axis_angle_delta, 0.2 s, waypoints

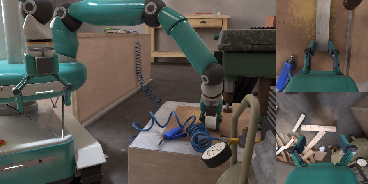R 437 36 171, 0 0 -100, 0 100 0, 96. L 410 613 24, -35 35 -87, 71 71 0, 40. Camera 1085 -52 346, -86 46 -22, 47 88 0

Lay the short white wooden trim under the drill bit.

right position: 0.1 0.0 0.1
left position: 0.0 0.0 0.0; rotation: -0.08 -0.96 0.25 0.2; gripper: 3.0
